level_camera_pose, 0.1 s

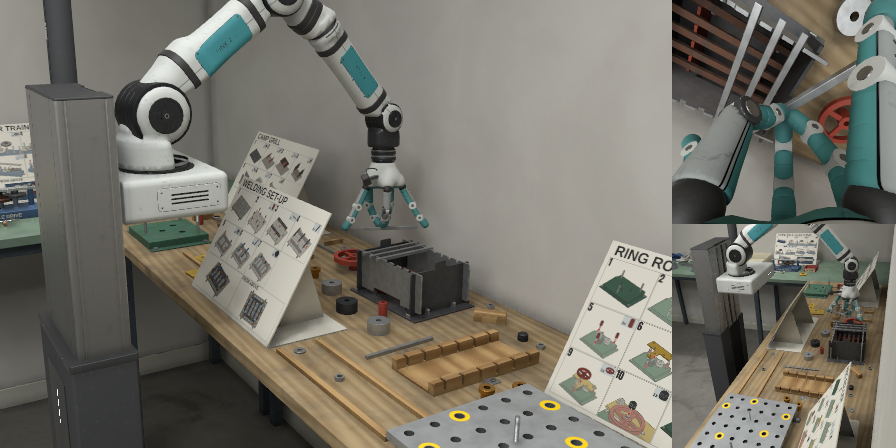R 115 486 1744, 0 100 -8, -16 8 98, 0, tips 0 -5 144, 95 -31 143, 6 7 145, -6 7 145, -97 -31 142. Base. Camera 654, 0 27 96, 100 -1 0
R529622686500600492484508598000t500500500i500500500m500500500r500500500l500500500 B500500500

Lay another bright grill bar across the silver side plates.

R535622680503600492468509594006t500518486i504499497m488485487r512485487l497499498
